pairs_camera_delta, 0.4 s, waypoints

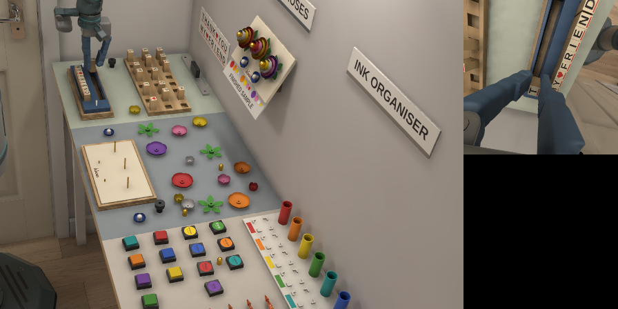R -437 -280 1813, -14 78 61, -92 12 -37, 17. Base. Camera 1886, 13 -77 -62

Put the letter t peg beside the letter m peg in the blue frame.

position x=-2 y=+9 z=+7 rotation rx=+0.2 ry=+0.8 rz=-0.4 grip=-17 | base forward=+0 left=+0 turn_left=+0.0
